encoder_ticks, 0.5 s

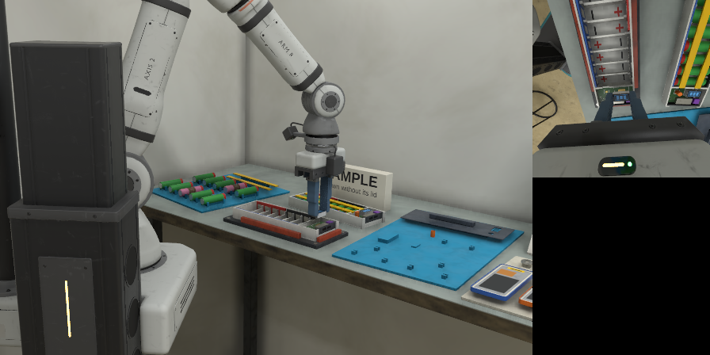R joints 67 12 125 0 42 -121, 212 -368 880, 0 0 -100, 80 -59 0, 29. Torso joints 400. Camera -1035 -352 1257, 97 7 -25, 8 -100 1
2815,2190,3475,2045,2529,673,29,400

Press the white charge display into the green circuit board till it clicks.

2814,2201,3480,2044,2512,668,7,400
